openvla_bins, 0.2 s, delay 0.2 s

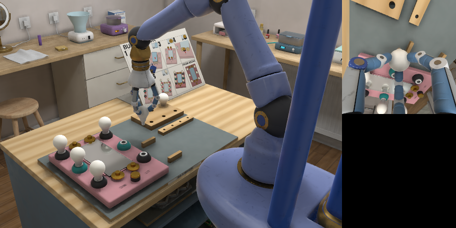R -101 -21 1246, 0 89 46, 59 37 -72, 33, tips 0 -23 146, 21 13 146, -22 12 146. Base. Camera 696, 1 -89 -46

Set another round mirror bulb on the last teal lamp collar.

113 142 106 128 96 111 32 128 128 128 128 128 128 128 128 128 128 128 128
